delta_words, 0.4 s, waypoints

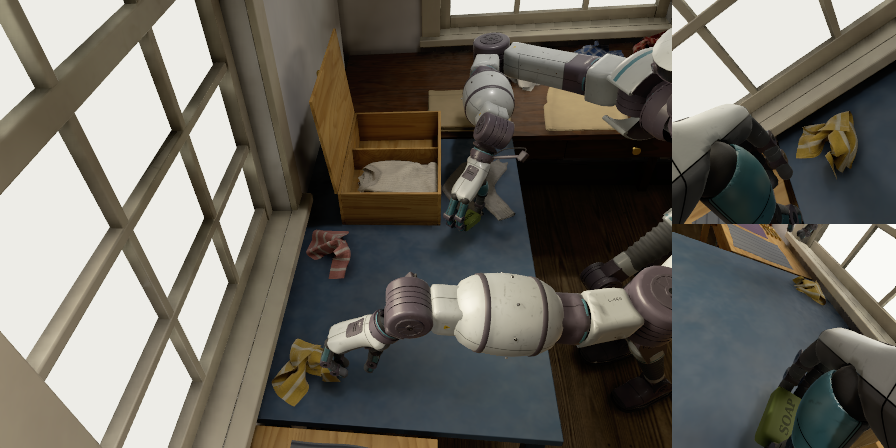R 254 1067 1152, 0 100 -1, -76 -1 -65, 60, tips 22 17 153, 30 97 155, 6 97 154. L -71 983 640, 0 100 0, 99 0 -13, 31, tips 21 -32 153, 30 -84 154, 6 -83 155. Base. Camera 1156, -8 67 74, 99 11 0

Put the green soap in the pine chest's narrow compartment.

R left 6 up 84 away 92 ccw 14 close 15t502527495i500482497m500490498 L right 0 open 1t500500500i500500500m500499500 B500500500
